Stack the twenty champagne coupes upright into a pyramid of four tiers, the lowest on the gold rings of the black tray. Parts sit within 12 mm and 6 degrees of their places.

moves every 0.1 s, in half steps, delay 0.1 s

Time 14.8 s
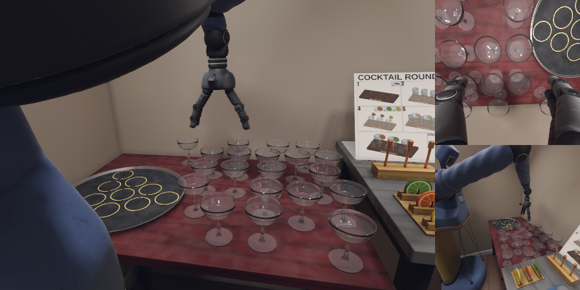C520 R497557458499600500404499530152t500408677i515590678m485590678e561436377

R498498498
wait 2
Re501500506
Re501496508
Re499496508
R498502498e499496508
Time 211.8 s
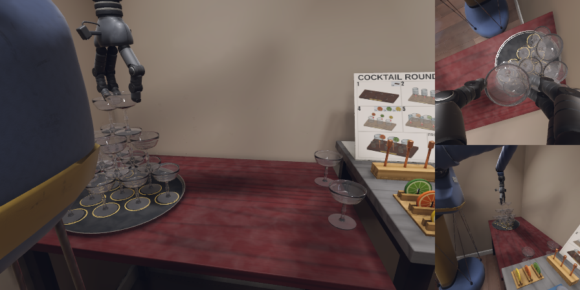C520 R432523416501600499418501558080t500447676i515550678m485549678e531400397

R402474538502492500500e412492522
R408492535500492500500e414502522
R418510532500492502500e424514521
R444530520502494502500
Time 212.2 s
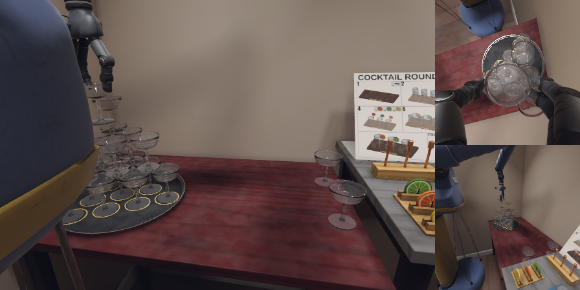C520 R412519425501600499415501553080t500447676i515550678m485549678e511397402

R471538508502496502500
R490526501
hold
hold
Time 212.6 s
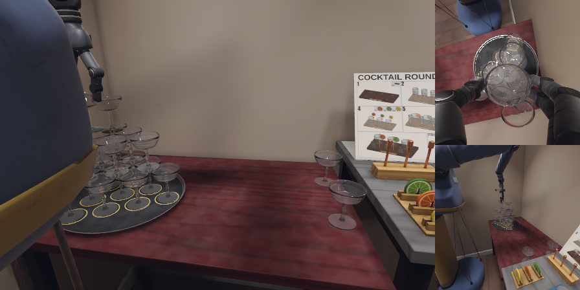C520 R404525428500600499414500550080t500447676i515550678m485549678e503402405

hold
hold
hold
R498500498
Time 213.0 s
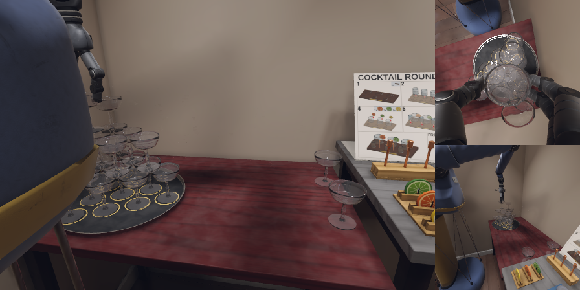C520 R404525428500600500414500550080t500447676i515550678m485549678e503402405

hold
hold
hold
R498510498
R496524501
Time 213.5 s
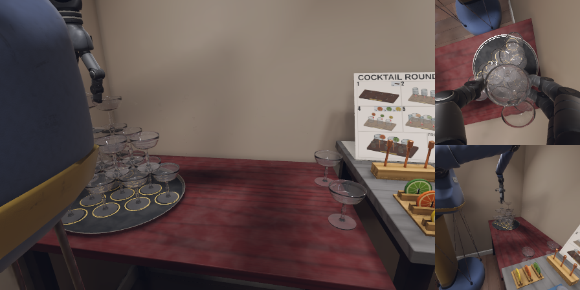C520 R404526428500600500414500550080t500447676i515550678m485549678e503402405

R496528501
R498524498
R498516498
R498508498
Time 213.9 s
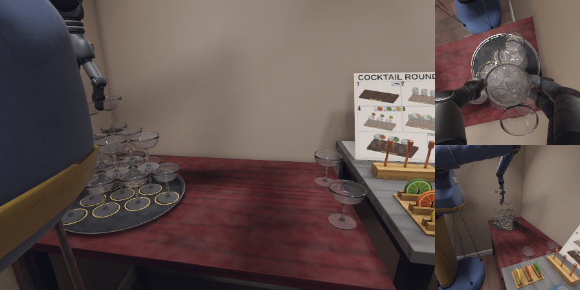C520 R404532428500600500414500550080t500447676i515550678m485549678e503407407

hold
hold
R498498498
hold
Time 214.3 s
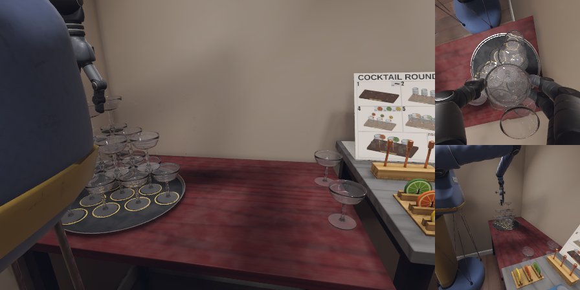C520 R404533428500600500414500550080t500447676i515550678m485549678e503407407

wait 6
Rt500507500i500494500m500494500
Rt500502500i500498500m500498500
Rt500499500i500501500m500501500
Rt500498500i500502500m500502500
Rt500497500i500504500m500504500
Rt500496500i500505500m500506500
Rt500490500i500511500m500512500
Rt500492500m500510500
Rt500495500
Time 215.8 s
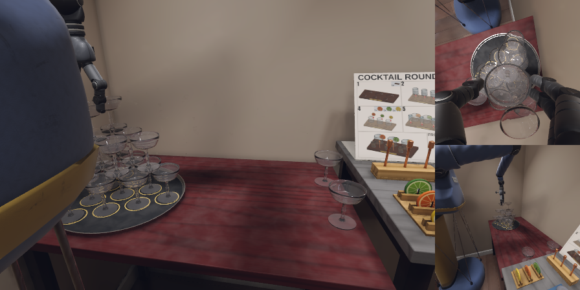C520 R404533428500600500414500550092t500441676i515556678m485556678e503407407

Rm500502500
hold
hold
R498494498
R498474498
